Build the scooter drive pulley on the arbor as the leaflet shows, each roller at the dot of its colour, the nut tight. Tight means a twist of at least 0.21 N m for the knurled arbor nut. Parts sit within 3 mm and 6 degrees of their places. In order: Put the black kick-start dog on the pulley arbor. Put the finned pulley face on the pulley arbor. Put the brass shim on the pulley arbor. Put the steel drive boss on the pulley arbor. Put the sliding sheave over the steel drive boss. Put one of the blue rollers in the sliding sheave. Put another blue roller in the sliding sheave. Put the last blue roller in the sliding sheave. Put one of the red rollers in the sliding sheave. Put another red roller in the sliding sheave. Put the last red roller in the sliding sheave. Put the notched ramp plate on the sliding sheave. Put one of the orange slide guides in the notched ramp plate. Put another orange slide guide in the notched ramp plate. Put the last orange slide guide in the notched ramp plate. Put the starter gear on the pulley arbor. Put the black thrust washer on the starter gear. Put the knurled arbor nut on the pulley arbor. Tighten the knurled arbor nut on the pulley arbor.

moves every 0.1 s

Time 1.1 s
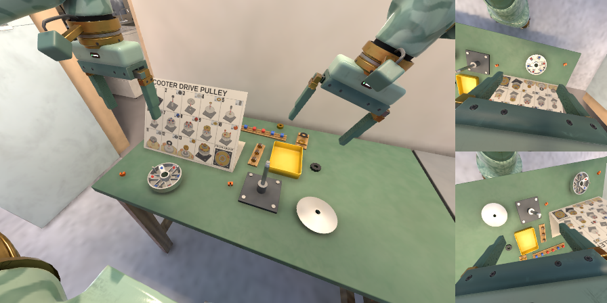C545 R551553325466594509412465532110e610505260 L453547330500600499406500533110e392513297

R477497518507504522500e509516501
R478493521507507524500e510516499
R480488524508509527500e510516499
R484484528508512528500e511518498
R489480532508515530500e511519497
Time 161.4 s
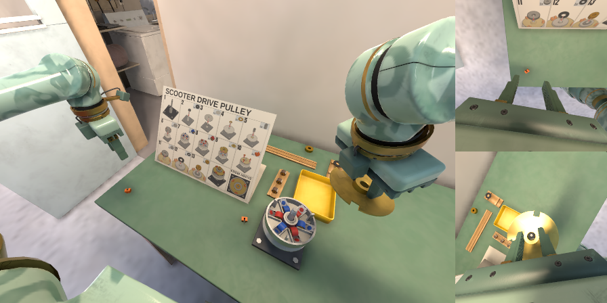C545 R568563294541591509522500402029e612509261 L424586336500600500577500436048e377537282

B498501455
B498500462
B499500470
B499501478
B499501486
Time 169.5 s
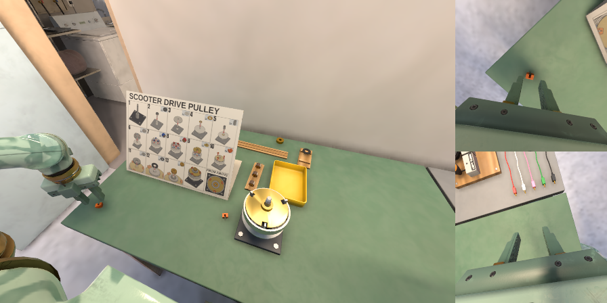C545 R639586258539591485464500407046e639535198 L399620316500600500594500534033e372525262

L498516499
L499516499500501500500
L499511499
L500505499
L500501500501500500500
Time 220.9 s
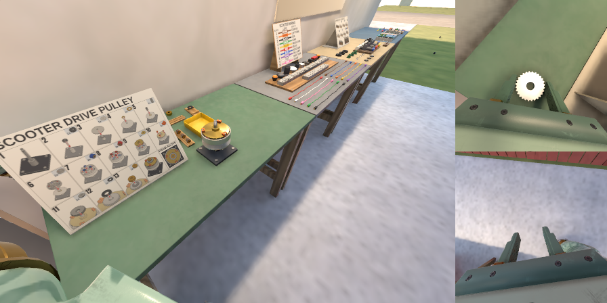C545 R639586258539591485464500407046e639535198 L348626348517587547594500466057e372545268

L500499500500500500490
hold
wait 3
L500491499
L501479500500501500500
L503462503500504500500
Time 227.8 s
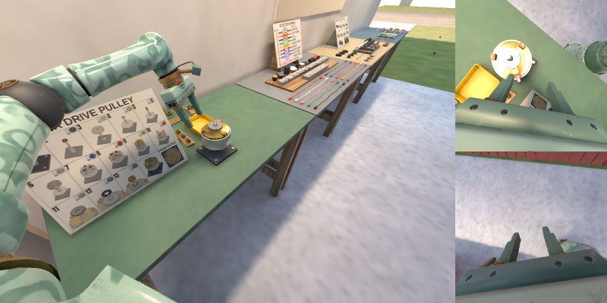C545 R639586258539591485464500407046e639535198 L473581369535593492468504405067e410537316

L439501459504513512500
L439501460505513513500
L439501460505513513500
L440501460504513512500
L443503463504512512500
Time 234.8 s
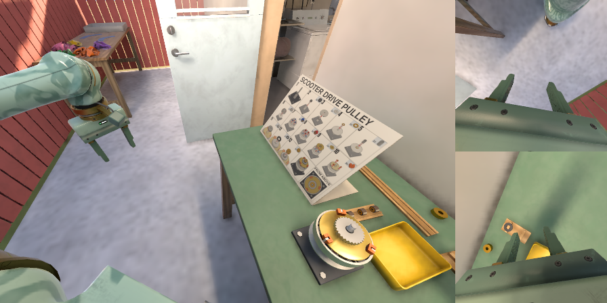C545 R652596266528593478436501423049e640536205 L424586337500600500436500423067e377537282

R543536528506532506500
R541537527506531505500
R536535525505528504500
R523528517504518502500
R511521508503508500500
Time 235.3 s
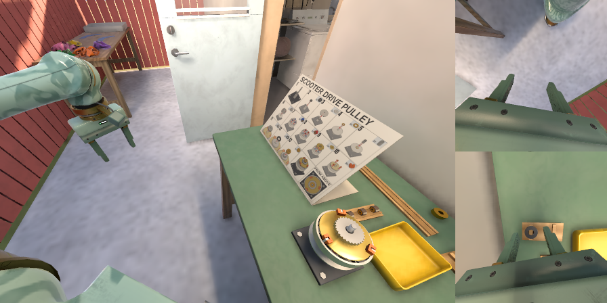C545 R669614278510596475408499460049e637543226 L424586337500600500436500423067e377537282

R504511502
R501503500
R500500500501500500500
hold
hold
R500505499
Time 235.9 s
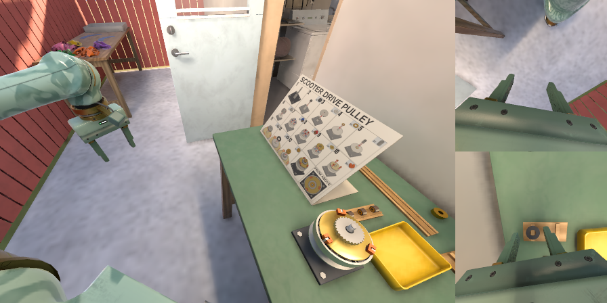C545 R670616279510597476408500461049e637544227 L424586337500600500436500423067e377537282

R500511499
R500516499
R500516499
R499511499
R499505500
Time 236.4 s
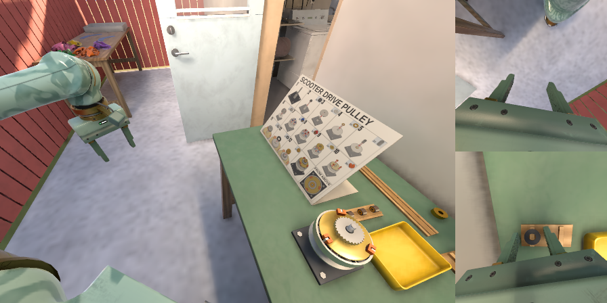C545 R670623278510597476408500461049e636547228 L424586337500600500436500423067e377537282

hold
hold
R500500499500501500460
R500500499500501500460
R500499500500500500460
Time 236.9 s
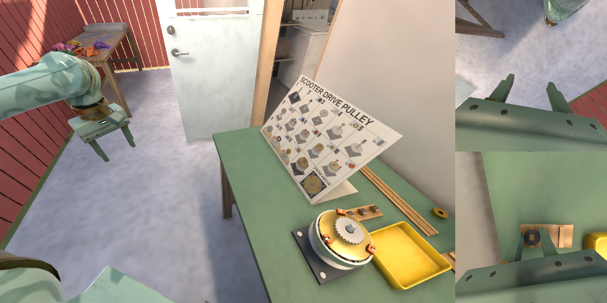C545 R670623278510597476408500462033e636547229 L424586337500600500436500423067e377537282

R500499500500499500490
R500499500500500500490
R500500499500500500490
hold
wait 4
R499489500
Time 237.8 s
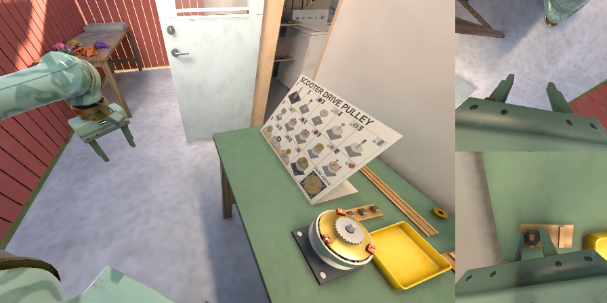C545 R670623278510597476408500461032e636547229 L424586337500600500436500423067e377537282

R496478500500499500500
R484467501500495500500e505481489
R470461501500490500500
R453466502499484500500
R440474504499480500500
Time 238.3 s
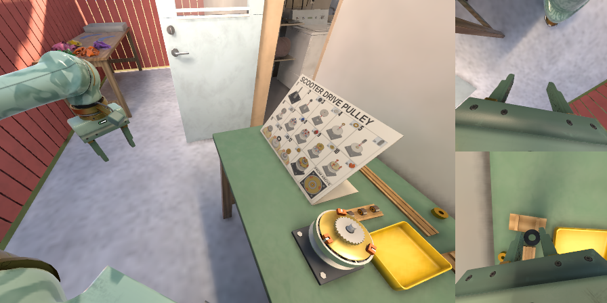C545 R653606279515597479417501444032e639539221 L424586337500600500436500423067e377537282

R436479505499479500500
R434479505499478501500
R433480504499478501500
R432480504499478501500
R433480504499478501500
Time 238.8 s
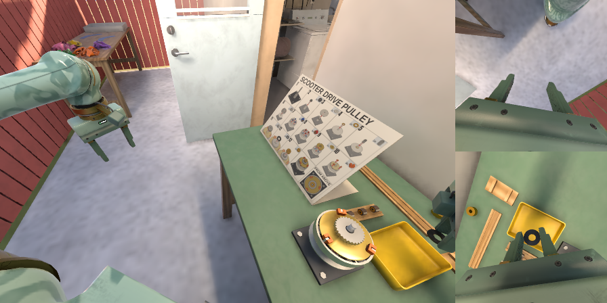C545 R618595282523596486446501416032e638534224 L424586337500600500436500423067e377537282

R432480505499478501500
R432480505499478501500
R433480505500478501500
R437482504500479501500
R443486503499482501500
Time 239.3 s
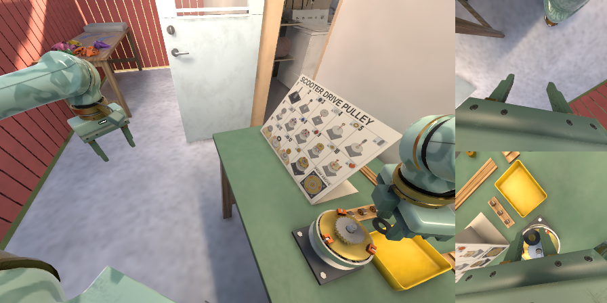C545 R583584284526596496484500401032e630525244 L424586337500600500436500423067e377537282

R460495503499487501500
R479504502500493501500
R491505500
hold
hold
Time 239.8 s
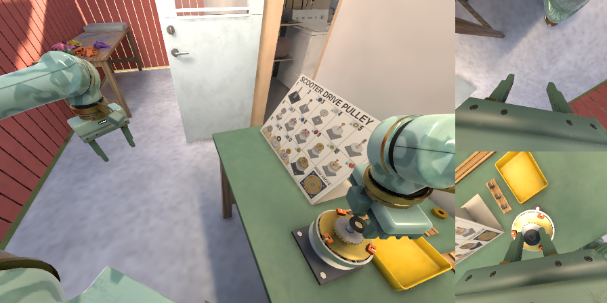C545 R575585285526597498493500400032e624523253 L424586337500600500436500423067e377537282

hold
hold
hold
R499503501
R499507501
R500506501
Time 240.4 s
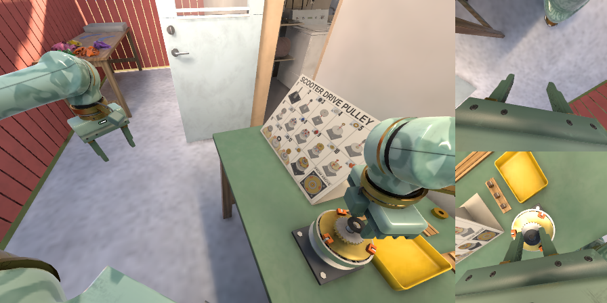C545 R574587285526597498492500400032e624524253 L424586337500600500436500423067e377537282

R500504500
R499504499
R499506499
R500508500
R500509500
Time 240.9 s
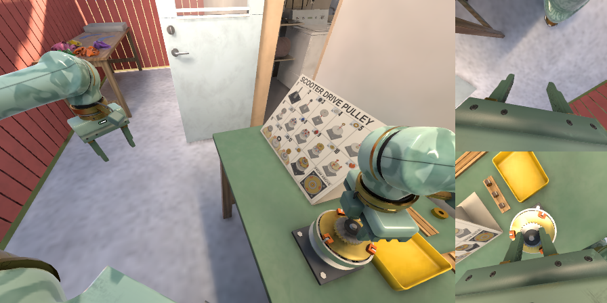C545 R574590286526597498492500400032e624527254 L424586337500600500436500423067e377537282

R500508500
R500505500
hold
hold
R500500499500500500517
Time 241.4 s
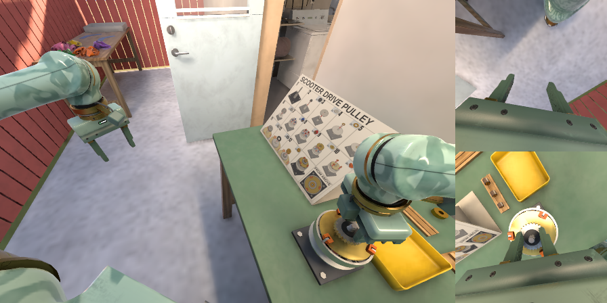C545 R574592286526597498493500400032e624529254 L424586337500600500436500423067e377537282

hold
hold
hold
R500499500
R500491500
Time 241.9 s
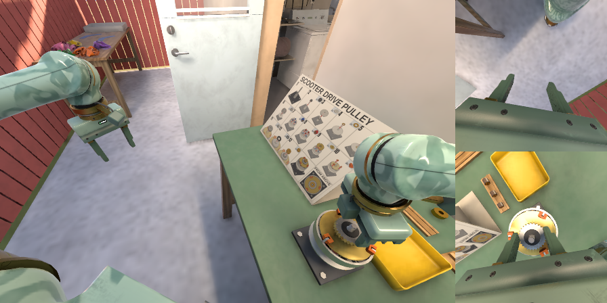C545 R574592286526597498493500400049e624528254 L424586337500600500436500423067e377537282

R502483500500499500500
R511478502500498499500
R522479505500498498500
R538492509501497497500
R552507513501495496500
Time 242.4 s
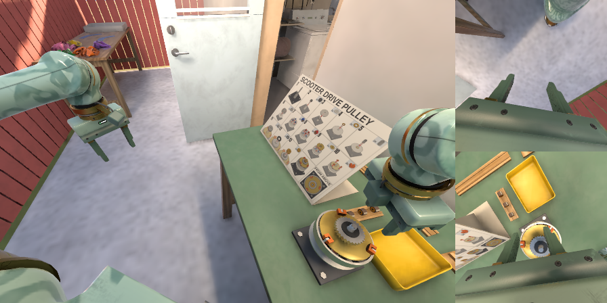C545 R587585289528596500497501400049e628524247 L424586337500600500436500423067e377537282

R559516514500494495500
R562518515501494494500
R562518516501494494500
R563518516501494494500
R564518516501494494500
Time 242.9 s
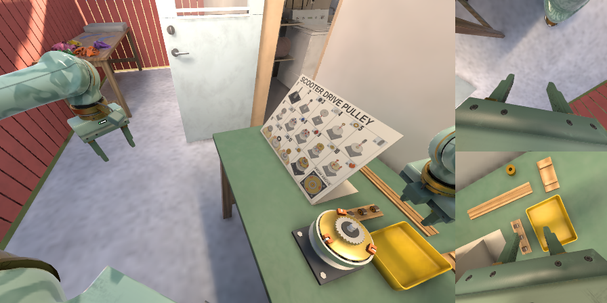C545 R620594298536593503509500400049e635537234 L424586337500600500436500423067e377537282

R564518516502493494500
R563518515502493494500
R562518515501494494500
R563518516501494494500
R561519516502493495500
